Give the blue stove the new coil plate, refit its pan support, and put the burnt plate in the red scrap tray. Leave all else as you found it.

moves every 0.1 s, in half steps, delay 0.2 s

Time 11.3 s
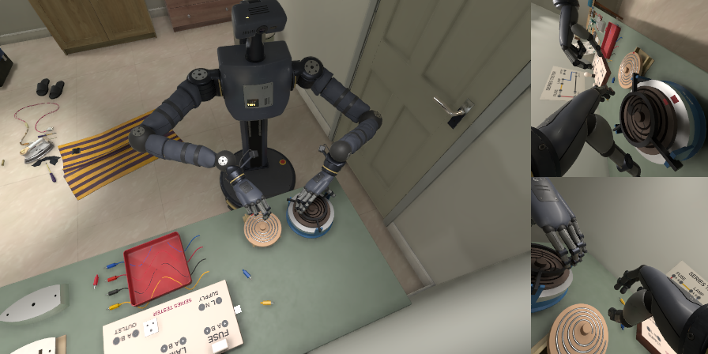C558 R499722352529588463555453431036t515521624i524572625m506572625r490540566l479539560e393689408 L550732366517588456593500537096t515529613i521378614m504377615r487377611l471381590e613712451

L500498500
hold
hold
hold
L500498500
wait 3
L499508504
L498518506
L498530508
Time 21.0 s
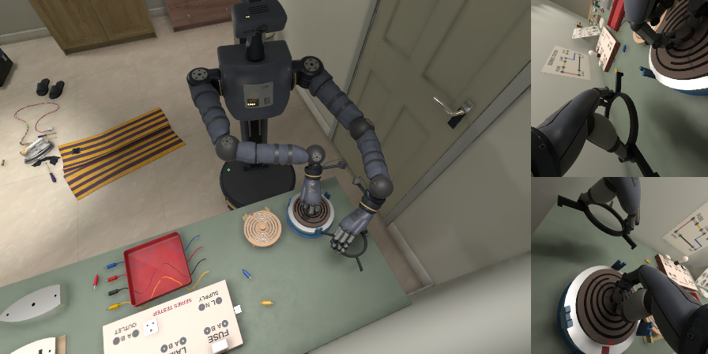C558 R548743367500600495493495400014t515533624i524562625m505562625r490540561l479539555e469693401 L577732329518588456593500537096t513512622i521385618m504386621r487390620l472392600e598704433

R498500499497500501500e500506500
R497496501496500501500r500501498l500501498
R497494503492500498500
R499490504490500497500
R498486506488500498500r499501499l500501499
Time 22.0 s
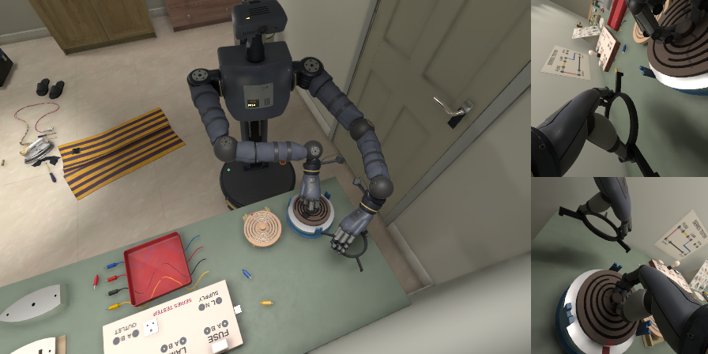C558 R548740368503598481493481402014t515533624i524563626m505562625r490542557l478541551e467693400 L577732329518588456593500537096t513512622i521385618m504386621r487390620l472392600e598705433

R496484505487500496500
R496486505487500496500
R498484508486502498500
R498482506490502499500
R498480506492500498500
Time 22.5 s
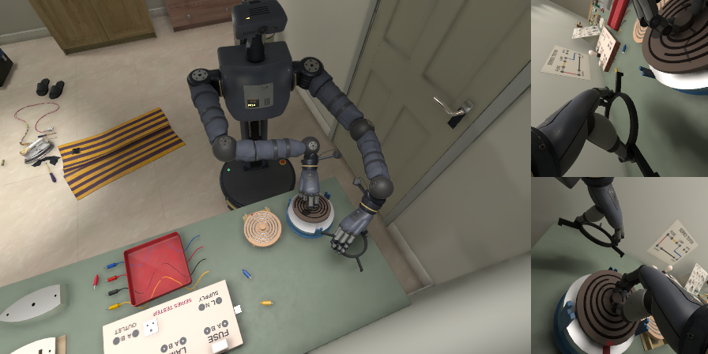C558 R548737369505595469492469405014t515533624i524562625m505561625r490542556l478541551e467692400 L577732329518588456593500537096t513512622i521385618m504386621r487390620l472392600e598705433

R497480503
R499486504500500500500
R499494502
hold
hold
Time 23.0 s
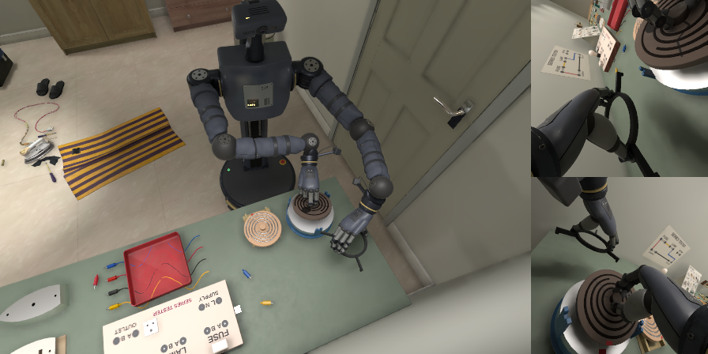C558 R547734370506594465491466406014t515533624i524562625m505562625r490542556l478541551e467690400 L577732329518588456593500537096t513512622i521385618m504386621r487390620l472392600e598705433

hold
R497478501t503530487m500487494r500501499
R490456499t503527489i497485495m500488495
R460448487t502525490i498486495m500489496e461480485
R428456475500502500500t502524491i498487495m500490496e433468480
R406474466500504500500t502523491e418446482
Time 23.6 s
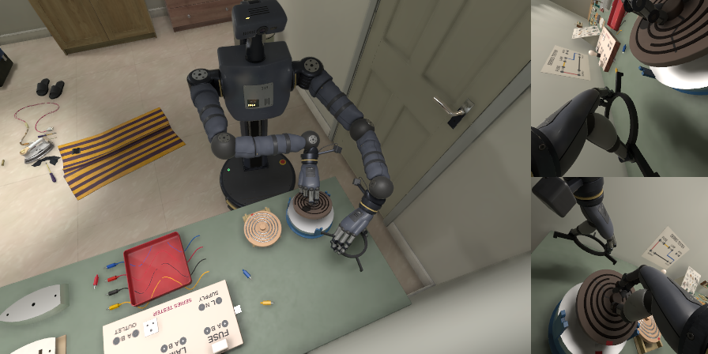C558 R546728369506594466492466406014t515533624i523563626m505562625r490543556l478541551e463686398 L577732329518588456593500537096t513512622i521385618m504386621r487390620l472392600e598705433

R398490463500504500500t502522492e408444487
R398500465500504500500i498488496
R400502466t502521492m500490496
R398504463504504501500
R398506463506504500500 Lt498481504m501511502r502504501
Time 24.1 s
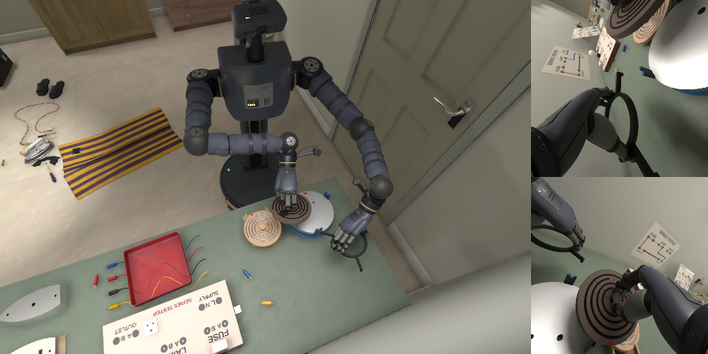C558 R520724360505594465489466407015t515532624i524562625m505562625r490543556l478541551e437677395 L577732329518588456593500537096t513512622i521385618m504386621r487390620l472392600e598705433

R398510463508504501500m500491496
R400512464510502501500
R401512462510502501500
R401514462510504501500t502520493
R400516464513504500500
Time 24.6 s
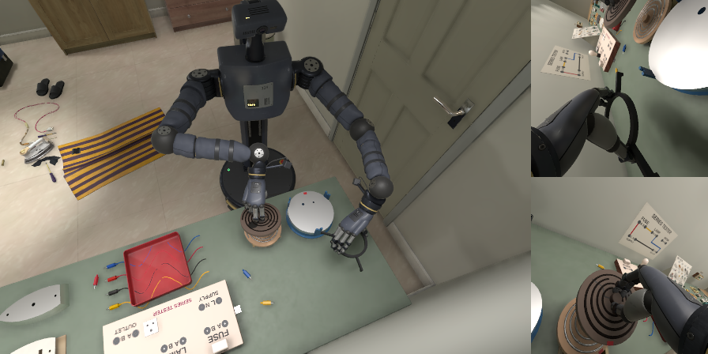C558 R492727349503596472486473405015t515532624i524562625m506562625r490543556l478541551e412677399 L577732329518588456593500537096t513513622i521385618m504387621r488390620l472392600e598705433

R400516464513504500500
R400514464510504501500
R401514462510504501500 Lt499480504i499507503m500510502r501504501
R401514462510502501500
R399514461511502499500
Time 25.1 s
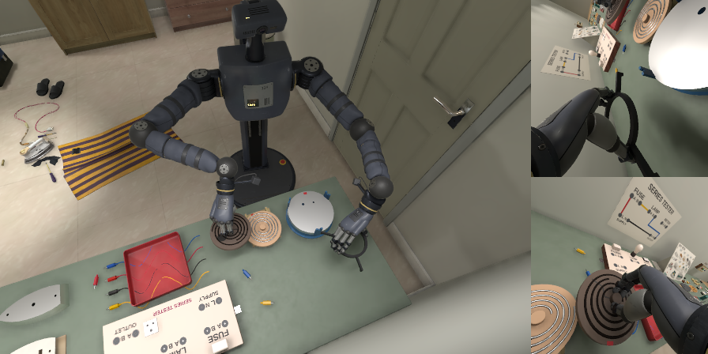C558 R465731339502598482483483403015t515532624i524562625m506562625r490543556l478541551e393680408 L577732329518588456593500537096t513513622i521385618m504387621r488390620l472392600e598705433

R398516463511504499500
R400514464510504501500
R403514462510504501500
R401514462510504501500
R398516463510504501500
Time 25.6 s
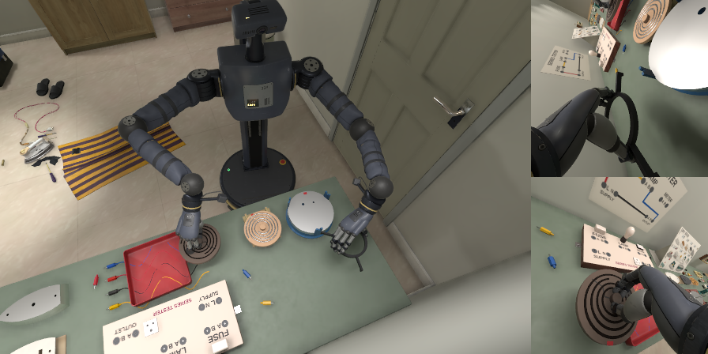C558 R437736329501600493480493402015t515532624i524562625m506562625r490543556l478541551e384682414 L577732329518588456593500537096t513512622i521385618m504386621r487390620l472392600e598705433

R400516464510502501500
R401514462510502501500
R405514463510504501500
R423512471508504501500
R447506481504502499500
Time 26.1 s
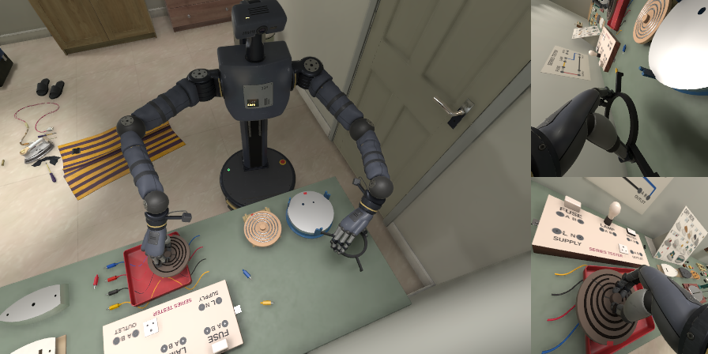C558 R410741318501600504478504403015t515532624i524562625m506562625r490543556l478541551e384685414 L577732329518588456593500537096t513512622i521385618m504386621r487390620l472392600e598705433

R473502491502500501500
R490500499
hold
hold
R502506501
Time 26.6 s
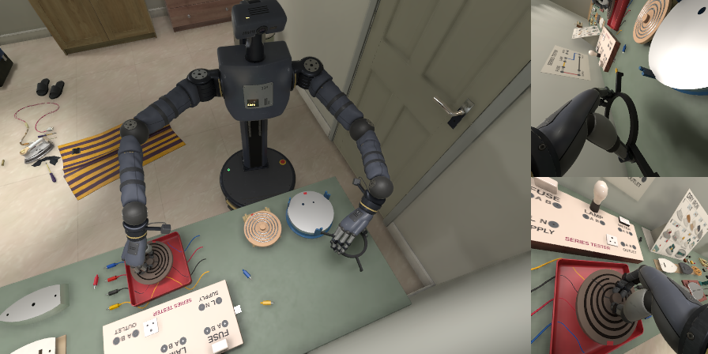C558 R400743315501600507477508403015t515532624i524562625m506562625r490543556l478541551e385686413 L577732329518588456593500537096t513512622i521385618m504386621r487390620l472392600e598705433

R502518501501500503500
R502534501501500504500
R502544501501500504500
R500540500
R500528500499500502500 Lt500481504i498508503r501505502
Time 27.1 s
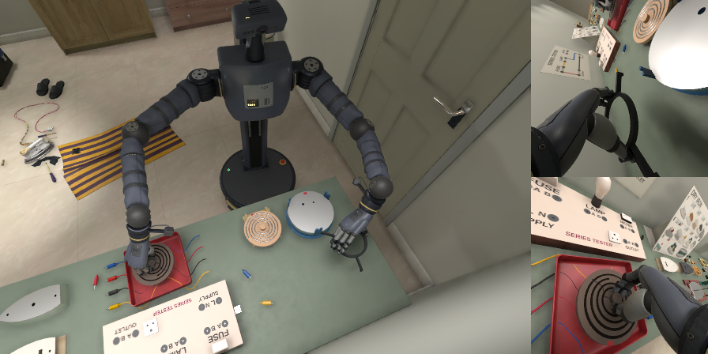C558 R400750315498600508476508403015t515532624i524562625m506562625r490543556l478541551e387688412 L577732329518588456593500537096t513512622i521385618m504386621r487390620l472392600e598705433

R499516502
R501512503t502516495i498491497m500493497
Rt501505499i499497499m500498499
R499500502t500499500i500501500m500501500
Rt500498500i500502500m500502500
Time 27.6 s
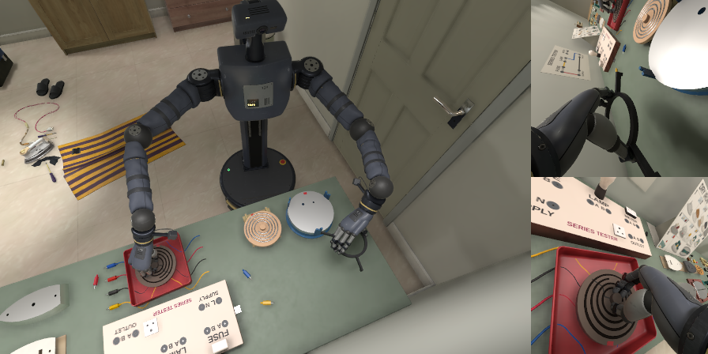C558 R400755315498600508476507403016t515532624i524563625m506562625r490543556l478541551e387690412 L577732329518588456593500537096t514512622i521385618m504387621r487391621l472392600e598705433

Rt500497500i500503500m500503500 Lt497480503m501511502r501504501
Rt500496500i500504500m500504500
Rt500490500i500508500m500508500r500498504l500500503
Rt500489500i500506500l500499503
Rt501490500r500498507l501498506
Rt501493500m501501500r500500504
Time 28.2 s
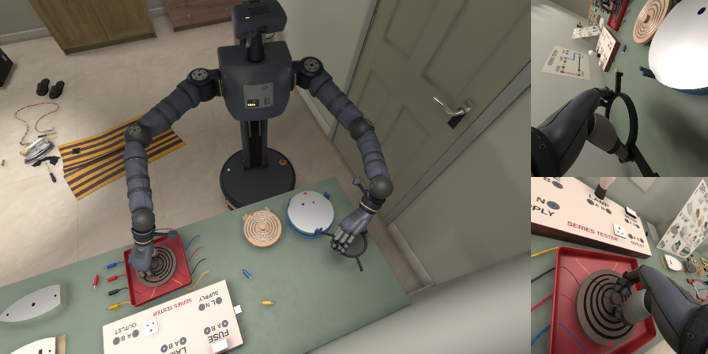C558 R400755315498600508476507403034t515523624i524572626m506571625r490541559l478541553e387690412 L577732329518588456593500537096t514511622i521385618m504387621r487391621l472392600e598705433

Rr500500504l500500503
R500494500t500498500l500500502
R501474503493500502500r500500502
R511450506487498502500t500503500
R532434517480494502500t500504500r500499501l501500501
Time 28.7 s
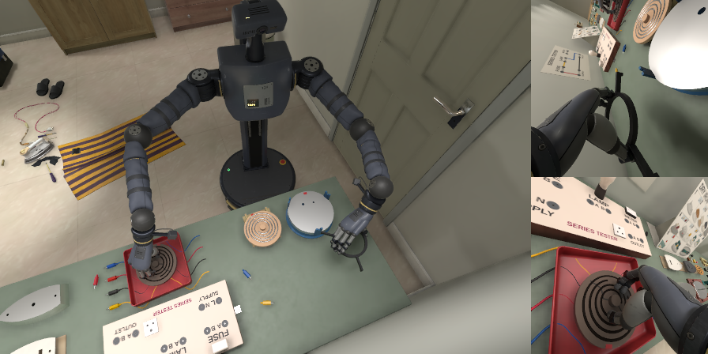C558 R400753315497600506476505403041t515516624i524572626m507572625r490541565l478539559e386689413 L577732329518588456593500537096t513511622i521385618m504387621r487391621l472392600e598705433

R560436528476488503500r500499501
R583454535475484500500t500502500
R597474538477482499500
R601484539479482500500
R601486539479480500500e497500503
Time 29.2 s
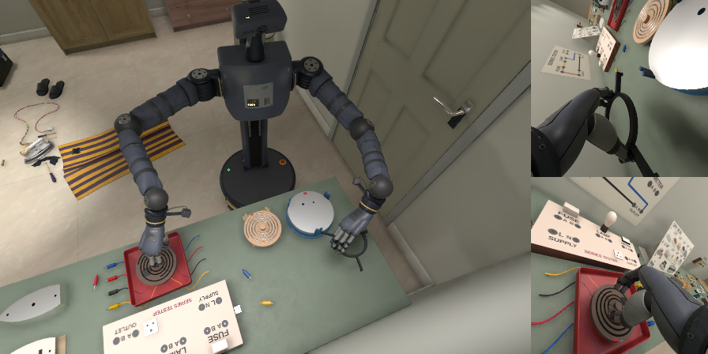C558 R418739321496599485487484402037t515520624i524572626m507572625r490540566l479539560e378686420 L577732329518588456593500537096t513511622i521385618m504387621r487391621l472392600e598705433

R600486541480480498500e501500498 Li500507502r502504501
R602488541482480498500
R601494539484482499500
R602496537490480499500
R602500537504480501500
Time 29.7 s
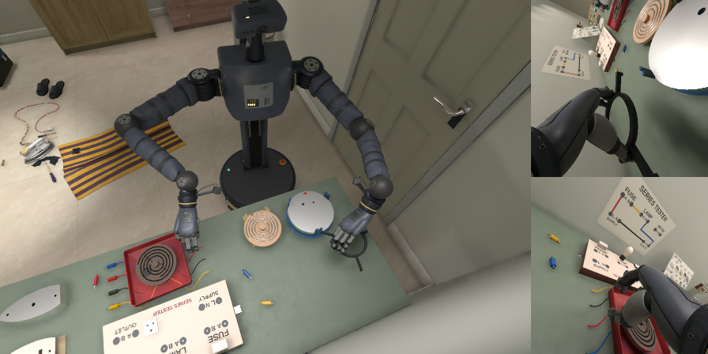C558 R446735331501594466505466406037t515520624i524572626m507572625r490540566l479539560e379687419 L577732329518588456593500537096t513511622i522386618m505387621r488391620l472392600e598705433

R602502535514480502500
R603506533518480504500e552486456
R601510532518478504500e558484458 Le501498498
R601512532518478504500
R600514534518480504500
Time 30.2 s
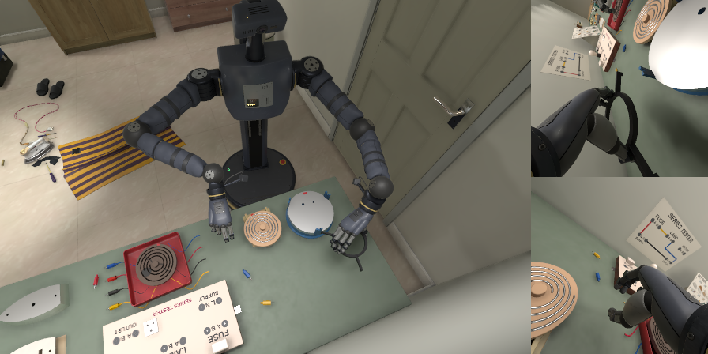C558 R474737341505597477524476406037t515520624i524572626m507572625r490540566l479539560e392685408 L577732329518588456593500537096t513511622i522386618m505387621r488391620l472392600e598704433

R599522532517482506500
R588532528517486506500
R560536522515492505500
R532532512511496504500
R513518504
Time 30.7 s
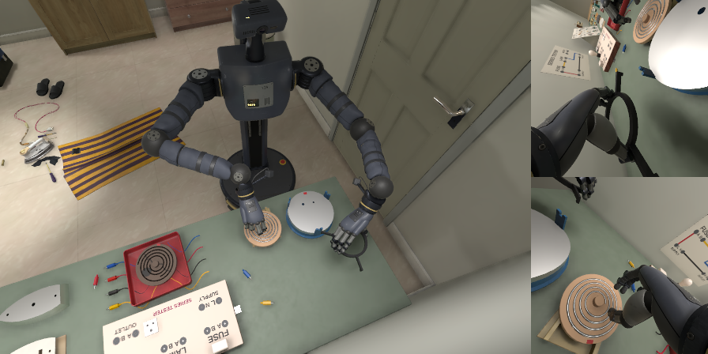C558 R498744350502600493538493408037t515520624i524572626m507572625r490540566l479539560e410686399 L577732329518588456593500537096t513511622i522386618m505387621r488391620l472392600e598704433

R504508501
hold
hold
R501506504
R500514506t500503500i499497500m500497500
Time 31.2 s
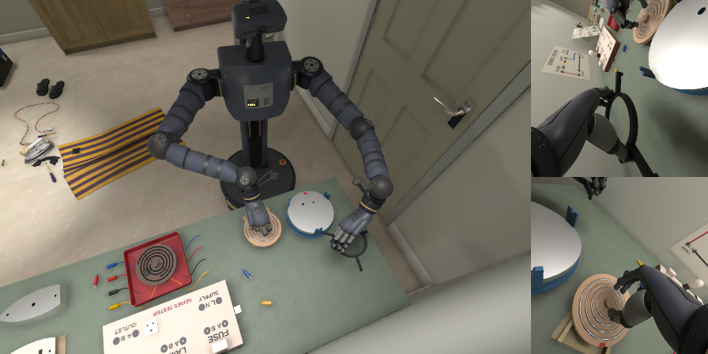C558 R500747350502600496539495408037t515520624i524572626m507572625r490540566l479539560e412687398 L577732329518588456593500537096t513511622i522386618m505387621r488391620l472392600e598704433

R500522506m500498500
R501524503500502500500t500509499i499495499m500495499r500501498l500500498
R499520502t500501500i500498500m500499500r500501500l500499500
R499514502t500506499i500496499m500496499r500500499l500500499
R500506500t499500500i500498500m500497500r500500501l500500501
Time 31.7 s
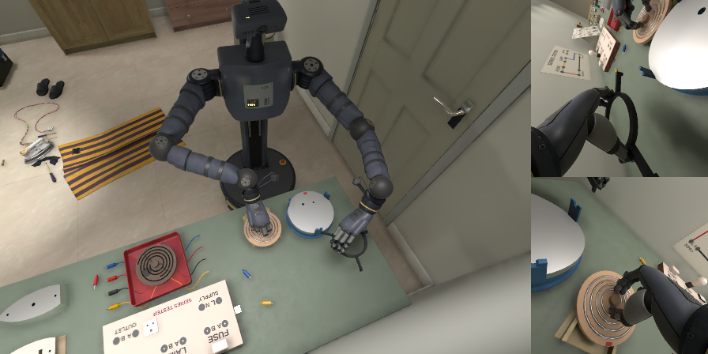C558 R500752351502600496538496408027t516526624i523568625m507568625r490541565l479539559e413690398 L577732329518588456593500537096t513511622i522386618m505387621r488391620l472392600e598704433

R500506500t499502500i500496500m500496500
Rt500501501m500501501
Ri500496500
Rt500503501i500501500
Rt500504500
Rt500505500
Rt500505500
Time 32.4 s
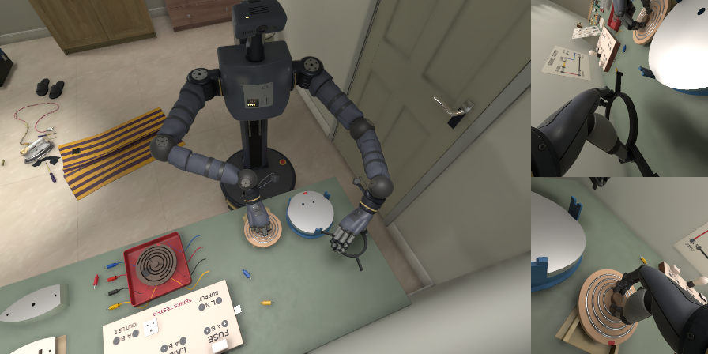C558 R500753351502600496538495408022t515529624i524566626m507568626r490541566l479539560e413690398 L577732329518588456593500537096t513511622i522386618m505387621r488391620l472392600e598704433

Rt500505500m500499499
Rt500506500
Rt500505500 Lt498481504m499511503r501504501
R498502499
R498496499t500507498i499495499m500495499r500500499l500500499
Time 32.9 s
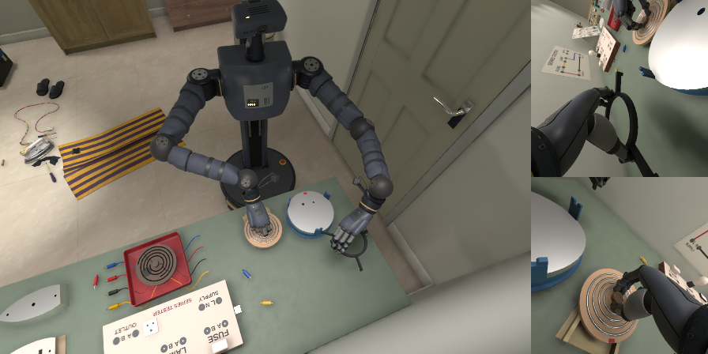C558 R500753351502600496538495408019t515534625i524567626m507569626r490541566l479539560e413690398 L577732329518588456593500537096t513511622i522386618m505387621r488391620l472392600e598704433

R498480499t501514495i499491498m499491497r500500497l500500497
R500462500t502520492i499489497m499489496l501500497
R501460503t502517493i499491498m500491497r500500497
R499468502t501514494i499493498m500492497r500500497l501501498
R497482501t501516494i499492498m500491497l501501498
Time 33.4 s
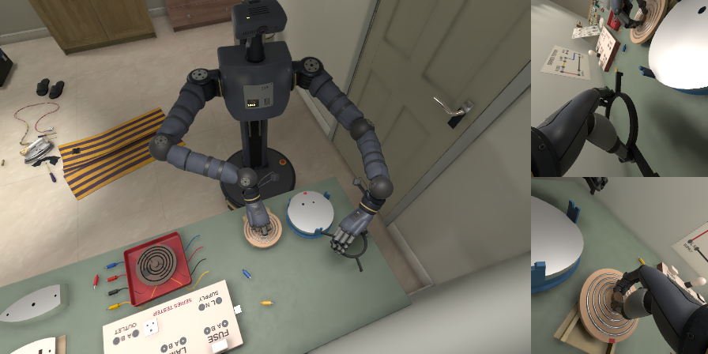C558 R500748351502600496538495408015t515536624i524565625m506568625r490541563l479539557e412687398 L577732329518588456593500537096t513512622i521386618m504387622r488390620l472392600e598704433

Rt502518493i498491497m500490496r500500497l500500498
R500498500l500500498
Rr500501497l500500498
Rl500501498
hold
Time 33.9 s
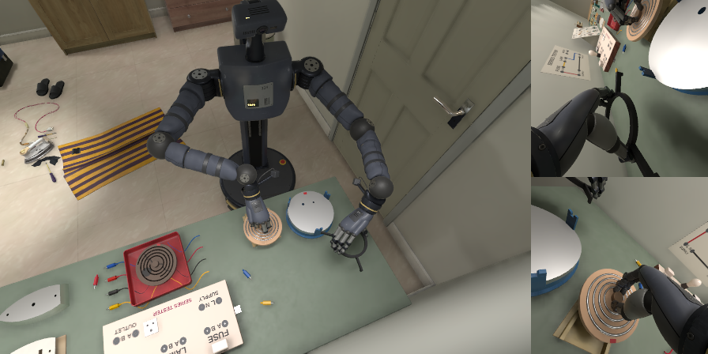C558 R500745351502600496538495408015t515536624i523565625m507568625r491541559l479540553e412686398 L577732329518588456593500537096t513512622i521386618m504387622r488390620l472392600e598704433

R500488500r499501498l500501499
R500470500
R503444503
R507420504
R526418510500506500500
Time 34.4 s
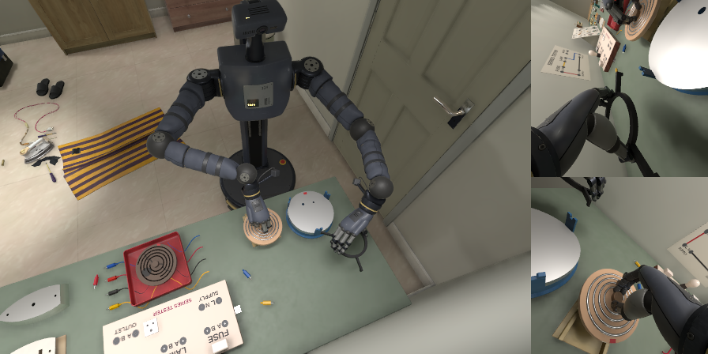C558 R500741351502600496538495408015t515536624i523565625m507568625r490542556l478541551e412683399 L577732329518588456593500537096t513512622i521386618m504387622r488390620l472392600e598704433

R555436520500516500500e556458489
R577462527500522500500e587466484
R591484529500526500500
R595496531500528500500
R595498533498528499500
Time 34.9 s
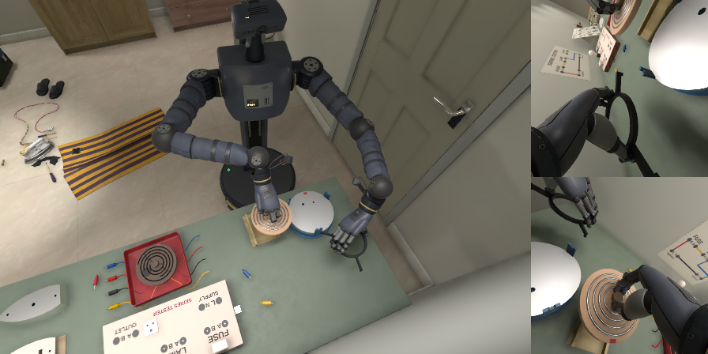C558 R513725355501600496526495404015t515536624i523565625m507568625r490542556l478541551e429674396 L577732329518588456593500537096t513512622i521386618m504387622r488390620l472392600e598704433

R593498532498526499500
R593498532497526501500
R589510531498526499500e613530520
R579530530498524499500e600544524
R555546520500516500500e573538521
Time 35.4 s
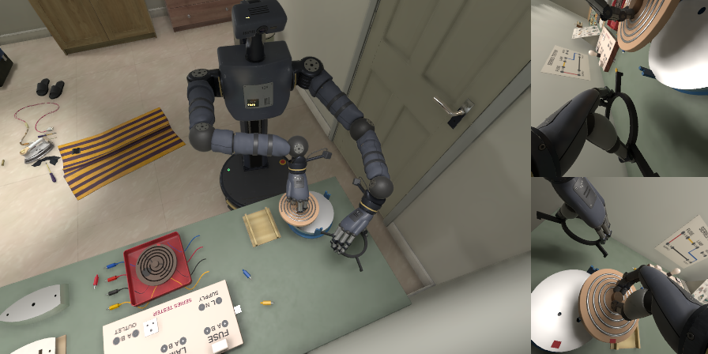C558 R539725364500600494500494400015t515536624i523565625m507568625r490542556l478541551e460675398 L577732329518588456593500537096t513512622i521386618m504387622r488390620l472392600e598704433

R525552508e532534510 Lt499480504i498507503m500511502r500504501
R503546503e506542500
R497528501e499536497
R498512499e496518499
Re497508501
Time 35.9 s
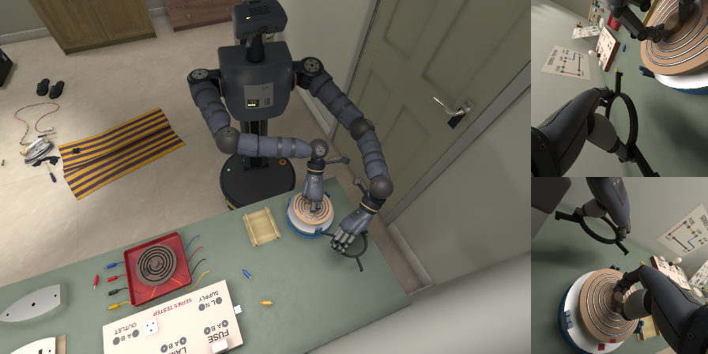C558 R549737367499600495491495401015t515536624i523565625m507568625r490542556l478541551e470686401 L577732329518588456593500537096t514512622i521385618m504387622r487391620l472392600e598704433

hold
R499498502
hold
hold
hold
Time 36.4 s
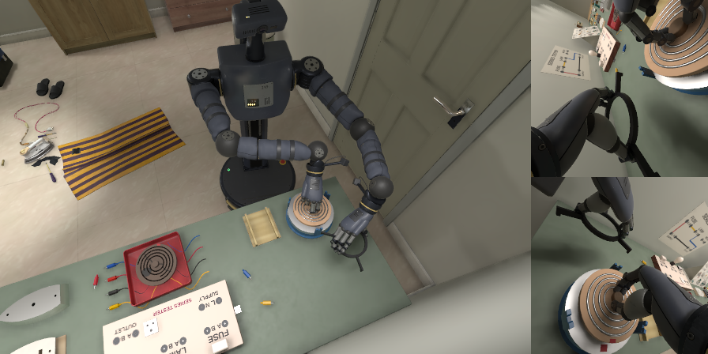C558 R549738367500600494491494401015t515536624i523565625m507568625r490542556l478541551e470687401 L577732329518588456593500537096t514512622i521385618m504387622r487391620l472392600e598704433

R499500502
R497502503502500501500
R497504503
R497506501 Lt498481504i500508503r502505501
R500510500
R500512500
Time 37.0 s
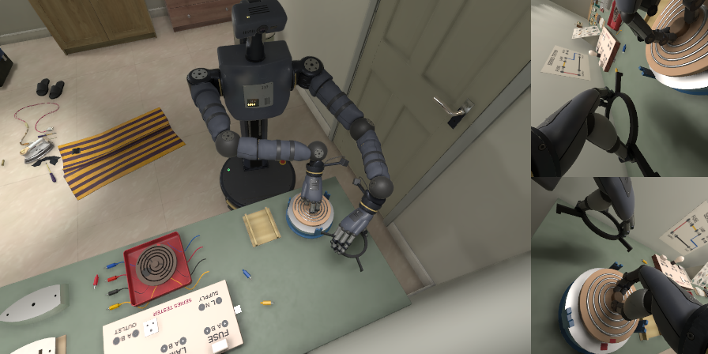C558 R548739367499600495491495401015t515536624i523565625m507568625r490542556l478541551e470688401 L577732329518588456593500537096t514512622i521385618m504387622r487391620l472392600e598704433

R499514502
R499518502
R499520502
Rt501514495i499488497m499487496r500501499l500501499
hold
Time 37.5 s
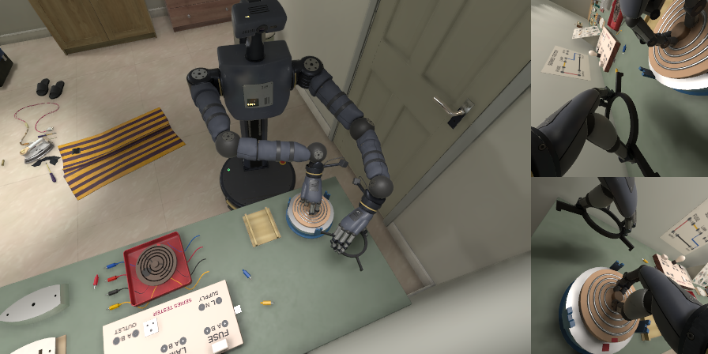C558 R549741367500600495491495401015t515539623i524567626m507570626r490542556l478541551e470688401 L577732329518588456593500537096t513513622i521386618m504387622r487391620l472392600e598704433

hold
R499508502t501507498i499494499m500493498
R499500502t501500500i499501500m501500500l500499501
Rt500499500i499502500m500502500
R499500504t500498500i500503500m500503500 Li499507503m501510501
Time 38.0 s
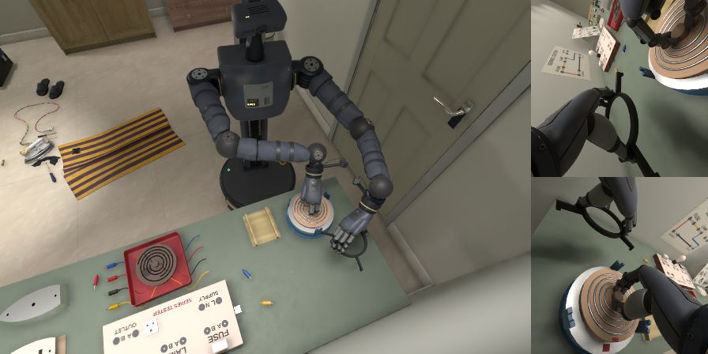C558 R548741367500600496491496401016t515538623i524567626m506570626r490543555l478542551e470688401 L577732329518588456593500537096t513513622i521386618m504387622r487391620l472392600e598704433

R497498503496500501500t500496500i500504500m500504500
R496496501494500500500t500486501i500507499m500507499r500498502l501500501
R493496502492498499500t500478501i499511499m500508499r500499503l501499504
R492494504487498500500t500479500i500506499m500503499r500498507l501499503
R492494506487498502500t499482500i499500500m500498500l501498503
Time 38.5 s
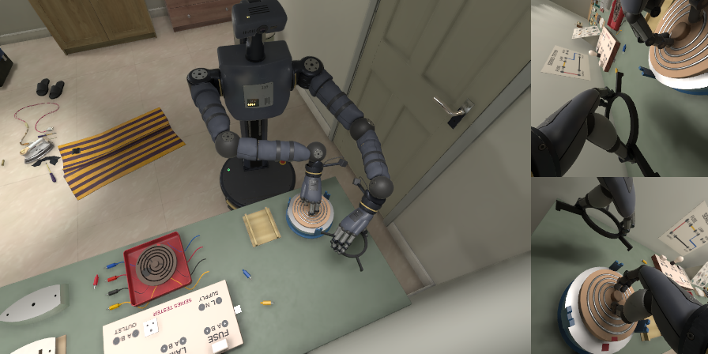C558 R548740367500600491491491401036t516527624i524577625m506579626r490541557l478541553e469688401 L577732329518588456593500537096t513513622i522385618m504387622r488391620l472392600e598704433

R492496504487498502500t499487500i500497500r500500503l501498503
R493500502489498501500m500498500r500500502e490504497
R493504502491498501500r500500502l500500502e494516498
R495512503493498502500t498497501r500500502
R497520501t498499501r500500502l500500502e496526501
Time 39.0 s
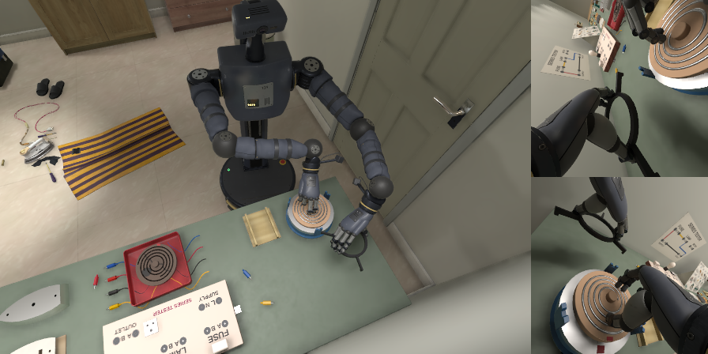C558 R546739368499598481493481402052t516510624i524577625m506577626r490540564l479538557e467688400 L577732329518588456593500537096t513513622i522385618m505387622r488391620l472392600e598705433

R497528501t497501501
R498528499t497504501r500500501l500500501
R497532497t497504501
R497532495t497503500
Rt497503500
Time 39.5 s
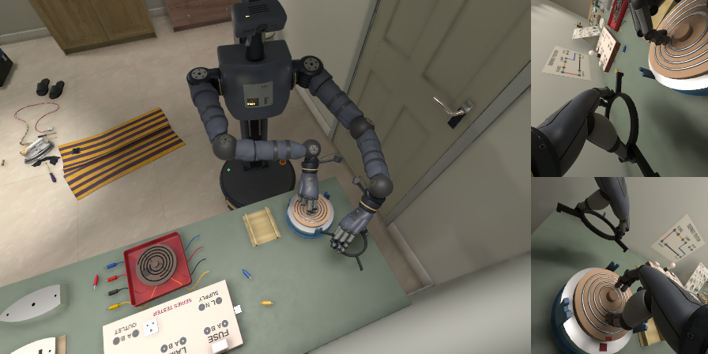C558 R546741369500598480494480402049t516513625i524577625m506577626r490540566l478538559e467691400 L577732330518588456593500537096t513513622i522385618m505387622r488391620l472392600e598704433

Rt497503500
Rt497503500
R494528492
R494524492497502503500t498503500
R494506492t497504500
R492480491
R486444491495498503500
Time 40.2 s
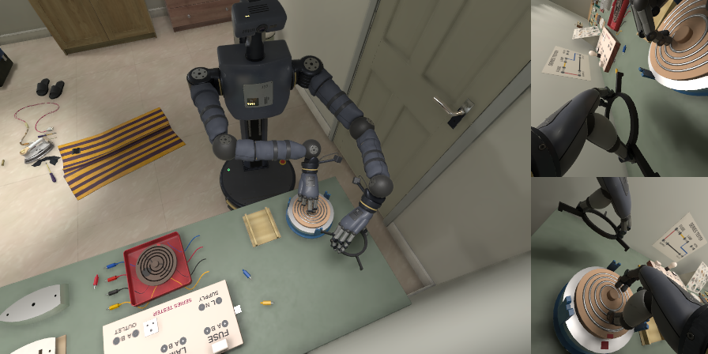C558 R546741369500598481494481402046t515516624i524577625m506577626r490540566l478538559e467691400 L577732330518588456593500537096t513513622i522385618m505387622r488391620l472392600e598704433

R477416495496494501500t501499500
R458432493492484498500t502498500
R442462485489472496500e402482477 L496498505
R427482479487466496500e385498480 L487500513
R421488477487466496500t501500500 L476500530i498507502m500510502r502505501
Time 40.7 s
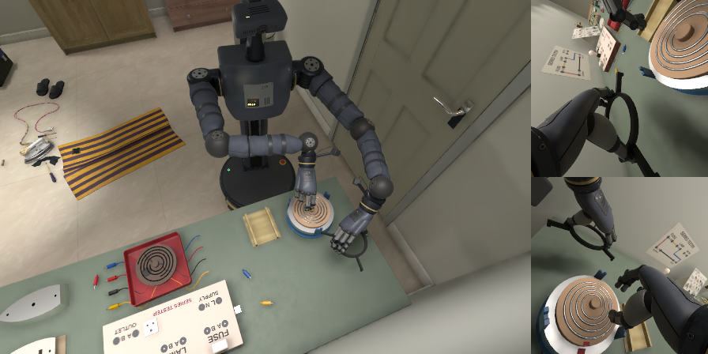C558 R539727366502597476502476403044t514517624i524577625m506577626r490540566l478538559e453683396 L577732330517588456593500537096t513513622i522385618m505387622r488391620l472392600e599705433

R420490481489466496500 L459496554500502500500
R420492481489466496500 L449496574501502498500
R421490479487466496500 L443496580
R419490478487466496500 L440498582
R419492478489466496500 L441498580e531504535
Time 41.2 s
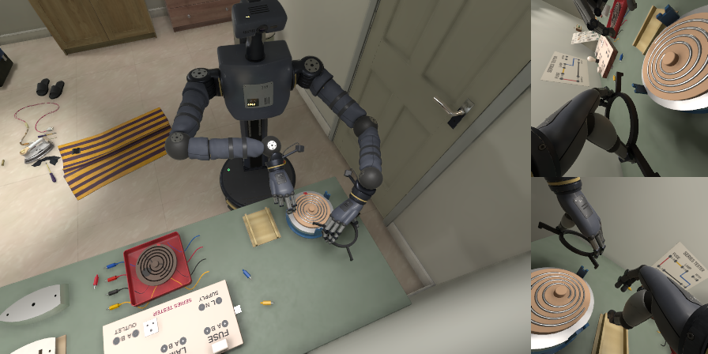C558 R518724359514593467531464412045t515517624i524577625m506577626r490540566l478538559e419683397 L567732342518588456593499537096t513513622i521386618m504387622r488391620l472392600e607709443

R423492479489468496500 L441498580503502499500
R438492484491474495500 L444506575
R458494488493480496500 L452516564
R479498493 L473522539
L491522516
